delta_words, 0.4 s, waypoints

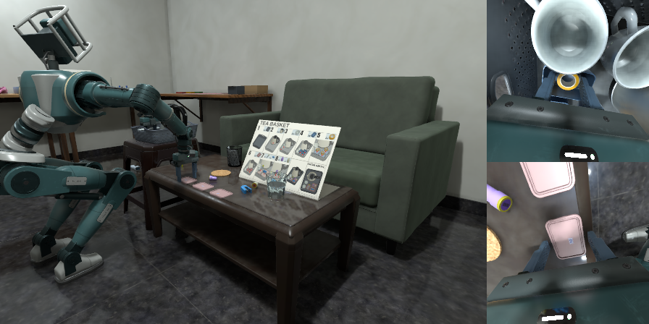R -266 403 1210, 0 100 0, -70 0 -71, 73. L -582 291 1694, -1 100 1, 66 0 75, 45. Base. Camera 817, 0 26 96, 100 1 0

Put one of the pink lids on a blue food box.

R down 2 tipaway 0 L up 1 tipaway 0 B500500500
